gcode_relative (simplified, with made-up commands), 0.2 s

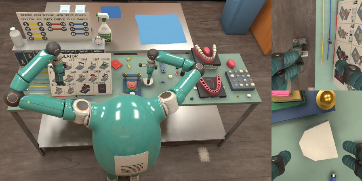R 417 -228 80, 0 1 -100, 96 -27 0, 74, tips 0 -46 145, 12 45 147, -12 45 147. L 286 334 310, 0 0 -100, 99 -13 0, 53, tips 0 36 145, 12 -34 147, -12 -35 147. Base. Camera -619 120 1387, 57 -15 -81, -17 -98 6

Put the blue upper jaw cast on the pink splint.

T1 G91 G1 X0.0 Y-1.5 Z-8.1 A0.0 B0.0 C10.4 S74.1
